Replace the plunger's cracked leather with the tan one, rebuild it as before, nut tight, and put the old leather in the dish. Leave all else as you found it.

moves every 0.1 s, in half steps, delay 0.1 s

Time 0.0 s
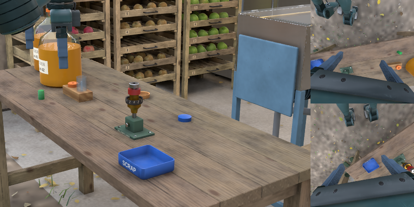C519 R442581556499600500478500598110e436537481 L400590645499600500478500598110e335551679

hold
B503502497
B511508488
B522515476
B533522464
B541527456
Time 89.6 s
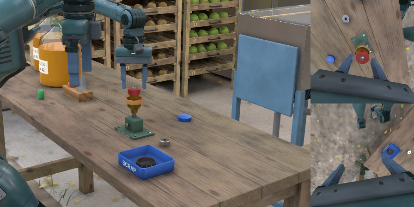C519 R459581522500600500507500600110e427544455 L481622642500600500400500501053e430559696

L528468468
L546496450
L561522433
L567536426e578498432
L566550427e573506428
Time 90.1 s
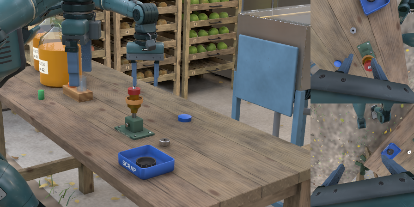C519 R459581522500600500507500600110e427544455 L492619630499600500400499501053e441556688

L559566435e565518429
L547584449
L534598464
L521596479
L511582491
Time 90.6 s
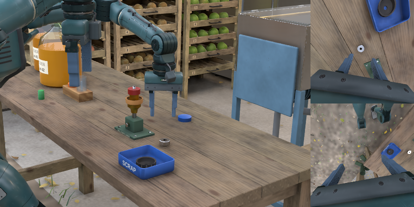C519 R459581521500600500507500600110e427544455 L504640616499600500400499501053e456563671

L504564498
L502550501
L500534503
hold
L500504500
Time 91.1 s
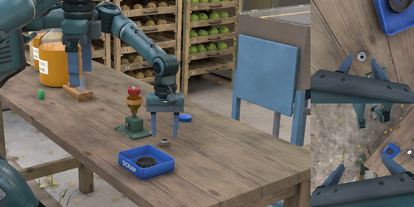C519 R459581522500600500507500600110e427544455 L505654615500600500400500501053e458571667

hold
L500500500
L500508500500500500491
L502522501e502504494
L502532501500500500494
L500528500
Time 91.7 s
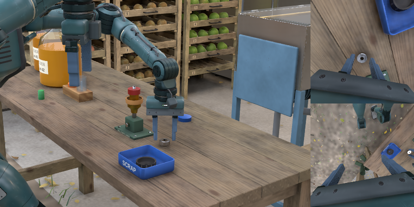C519 R459581522500600500507500600110e427544455 L505657615500600500400500501043e459572667

L499518502
L500508500
hold
hold
L500498500500500500460
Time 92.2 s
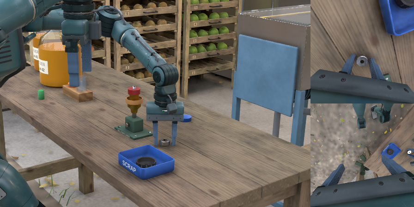C519 R459581521500600500507500600110e427544455 L505660615500600500400500501043e459574666

L500498500500500500460
L500500500500500500462
hold
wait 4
L500478500
L499452502
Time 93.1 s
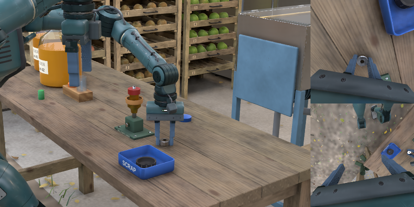C519 R459581521500600500507500600110e427544455 L505660615500600500400500501030e459574666

L500426500
L497410500e494454516
L493398508e489446519
L483396517
L470404532
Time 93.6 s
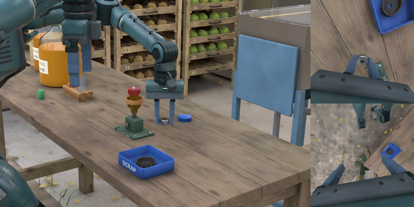C519 R459581521500600500507500600110e427544455 L505641616500600500400500501030e457564670

L458412545
L446432559
L437448567
L433466571e425488568
L437478570
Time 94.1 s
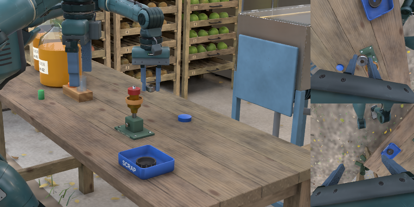C519 R459581521500600500507500600110e427545455 L493620629500600500400500501030e443556685

L450492555
L466502536
L483512520
L492520509
L496516505
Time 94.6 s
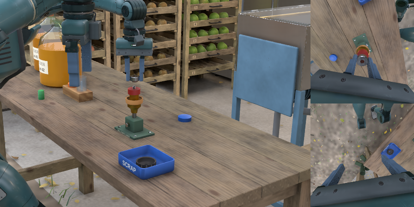C519 R459581521500600500507500600110e427544455 L481618641500600500400500501030e430557696

hold
hold
hold
L501502498
L501506498
L501508498
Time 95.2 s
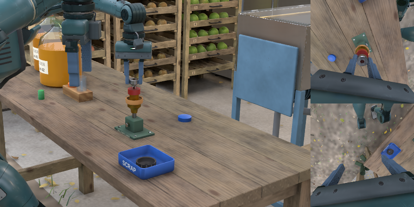C519 R459581521500600500507500600110e427544455 L481620642500600500400500501030e429558696

L502506501
L500506500
L500506500500508500500
L500504500500546500500
L500502500500588500500
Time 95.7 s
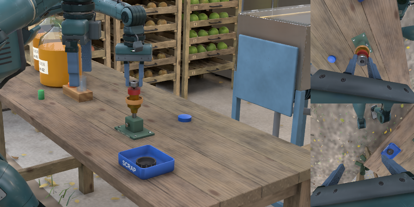C519 R459581521500600500507500600110e427544455 L481622642500600500400500507030e430559696

L500502500500608500500e500498500
L499502502500610500500
L499502502501612498500
L499502502501612498500
L499502502501612498500e501500498
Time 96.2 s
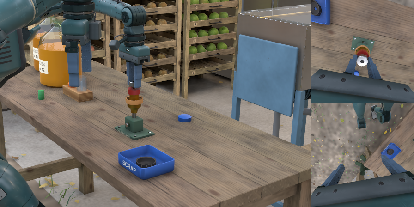C519 R459581521500600500507500600110e427544455 L481622642500600500450500587030e430559696

L499502502501612498500
L500502503501612498500
L500502503501612498500e496500502
L500502503501612498500
L500502503501612498500
